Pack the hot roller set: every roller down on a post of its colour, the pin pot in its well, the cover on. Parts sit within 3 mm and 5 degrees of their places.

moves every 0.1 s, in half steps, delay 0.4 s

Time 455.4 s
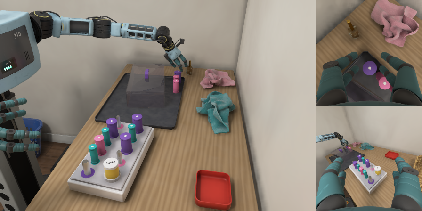C532 R424590371577526558556517419112t519434631i519566631m481566631r481434631e327622368 L529644582543586528554500416050t519533631i519467631m481467631r481533631e429587565

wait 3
L496510501
L496522501
L496532499
L498532498i500501500r500499500
L498526500t500494499i500509499m500508499r500491499
L498516500t500497500i500503500m500502500r500498500
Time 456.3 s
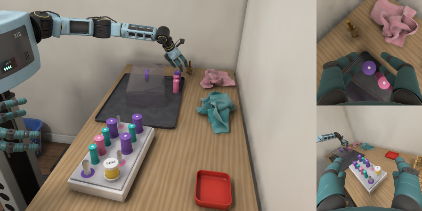C532 R424590371577526558556517419112t519434631i519566631m481566631r481434631e327622368 L529645581543586528554500416050t519533631i519467631m481467631r481533631e429588564

L496508501t500492499i500511498m500511498r500489498
Lt500501500i500498500m500499500r500502500
Lm500498501
Lt500497501i500502501m500498501r500501501
Lt500492499i500511498m500511498r500489498
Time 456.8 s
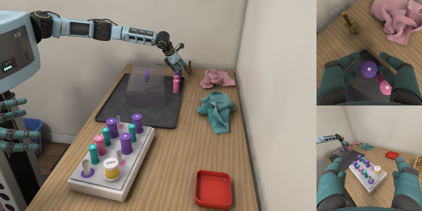C532 R424590371577526558556517419112t519434631i519566631m481566631r481434631e327622368 L529650581543586528554500416042t519529631i519471631m481471630r481529631e430590563

Lt500482495i500527491m500527491r500473491
Lt500498500i500502500m500503500r500497500
Lt500494498i500509497m500516495r500484495
Lt500507503i500488504m500502501r500499501
hold
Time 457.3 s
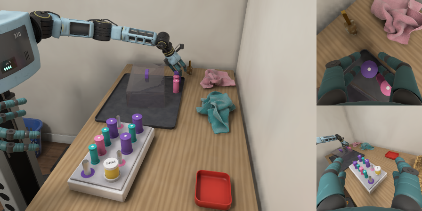C532 R424590371577526558556517419112t519434631i519566631m481566631r481434631e327622368 L529651581543586528554500416029t519523630i519478630m481474630r481526631e429590563

L498500500t500506502i500490503m500503501r500498501
L498500500
Lm500504500r500496500
hold
Lm500505499r500495499
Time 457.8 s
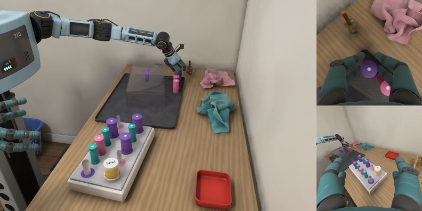C532 R424590371577526558556517419112t519434631i519566631m481566631r481434631e327622368 L529651581543586528554500416027t519522631i519479630m481474631r481527631e429590563

hold
L498486500r500495499
L498460500m500506498r500494498
L498428500
L496402499
L491396489m500507498r500493498
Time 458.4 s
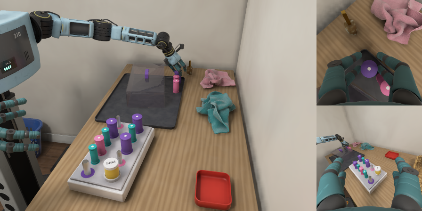C532 R424590371577526558556517419112t519434631i519566631m481566631r481434631e327622368 L529650581543586528554500416031t519524631i519476631m481474632r481526632e430590563

L484406472500504500500
L474426441500508500500
L460444408500516500500m500508498r500493498
L447460382500520500500r500492498
L438472365500526502500
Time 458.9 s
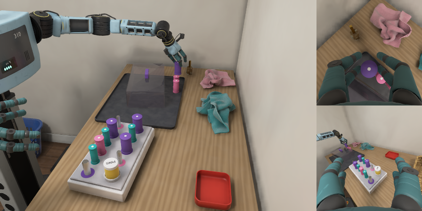C532 R424590371577526558556517419112t519434631i519566631m481566631r481434631e327622368 L528633579544586528554500416031t519524631i519476631m481474631r481526631e427583568

L435480357500530502500m500509498
L433484353498534502500r500491498e489496511
L433488351498538502500e497496504
L433490351498540502500e505496495
L432490349498542502500m500510498
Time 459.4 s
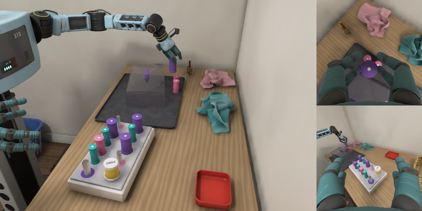C532 R424590371577526558556517419112t519434631i519566631m481566631r481434631e327622368 L518624556548585522541500409031t519524631i519476631m481474631r481526631e422581575

L434490349498542500500r500490498
L435490351498544500500
L435490351498546502500m500510498
L432488349498548502500m500511497r500489498
L432488349498548502500
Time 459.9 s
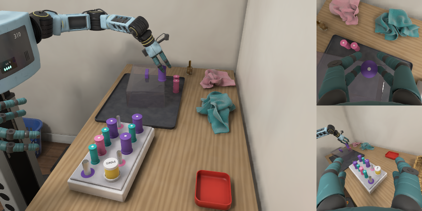C532 R424590371577526558556517419112t519434631i519566631m481566631r481434631e327622367 L504621524552585507513500401031t519524631i519476631m481475631r481526631e423581574

L433488351500548500500
L433488351500550500500
L431488352498550500500m500512497e540500430
L431488354498548500500r500488497
L431488354498548500500
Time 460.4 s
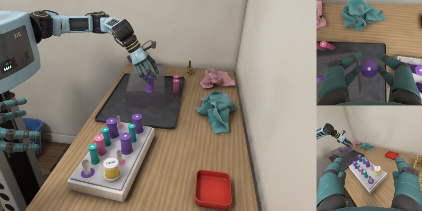C532 R424590371577526558556517419112t519434631i519566631m481566631r481434631e327622367 L491619492551586490479501402031t519524631i519476631m481475631r481525631e429583565

L431488354498546500500
L431488354498546500500m500513497
L431488356498544500500r500487497
L431488356500542500500
L431488358498540500500
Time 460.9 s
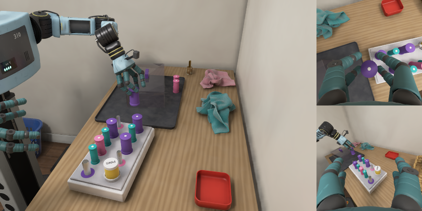C532 R424590371577526558556517419112t519434631i519566631m481566631r481434631e327622367 L476617460544586473447501415031t519524631i519476631m481475631r481525632e438583548

L431488356498540500500
L431488358498538500500m500514496r500486496
L433494357498534500500
L434502359498530500500
L439514373498526500500
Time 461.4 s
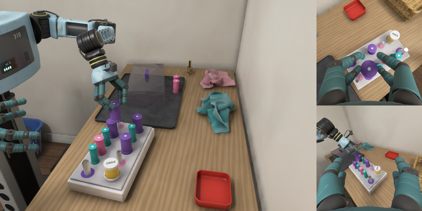C532 R424590370577526558556517419112t519434631i519566631m481566631r481434631e327622367 L462615428533586461424500436031t519524631i519476631m481475631r481525632e441582525

L448528392498520498500r500486496
L462538422498514498500m500515496
L476544451r500485496
L487540475
L495532493r500485495
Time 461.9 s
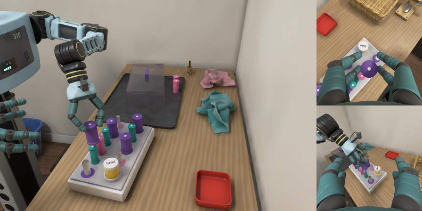C532 R424590370577526558556517419112t519434631i519566631m481566631r481434631e327622367 L448616399524586455411500454031t519524631i519476631m481475631r481525631e435580499

L498520500498500500500
L499512504m500516495
Lr500485495
L498502502
Lr500484495
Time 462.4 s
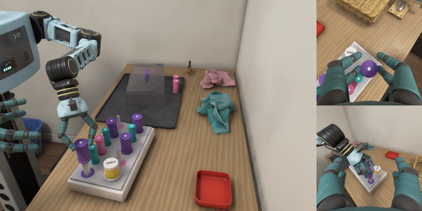C532 R424590371577526558556517419112t519434631i519566631m481566631r481434631e327622367 L445624392522586454410500457031t519524631i519476631m481475631r481525631e432583494

hold
Lm500517495
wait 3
L499498506r500483495
Lm500518494
L501498506
hold
hold
